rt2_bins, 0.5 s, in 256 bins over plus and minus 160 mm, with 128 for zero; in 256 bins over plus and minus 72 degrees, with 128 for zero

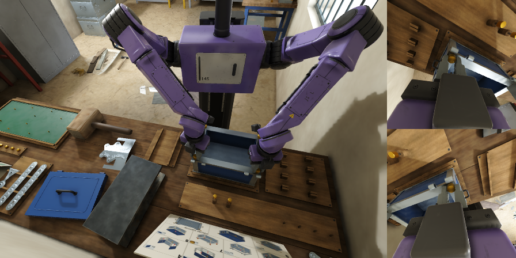R 448 -79 136, 0 0 -100, -39 -92 0, 19. L 489 154 137, 0 0 -100, 12 -99 0, 19. Base. Camera 815 -25 765, -62 -10 -78, -10 99 -4

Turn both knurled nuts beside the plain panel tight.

0 128 128 127 128 128 120 254 128 129 128 128 128 120 254 128 128 128
